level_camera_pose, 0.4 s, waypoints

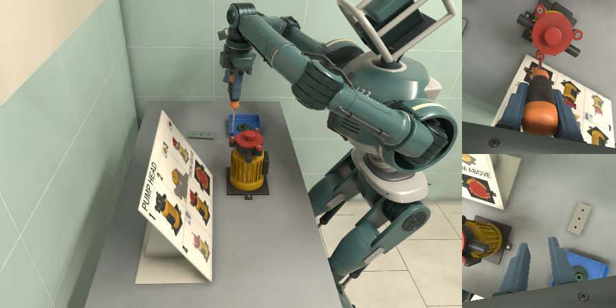R 7 530 1137, -35 91 -23, -53 1 85, 24. L 20 466 932, -7 100 -1, 32 1 -95, 29. Base. Camera 808, 2 59 80, 100 -3 0
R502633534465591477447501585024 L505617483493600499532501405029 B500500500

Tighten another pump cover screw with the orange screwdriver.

L505616483498600494597501474000
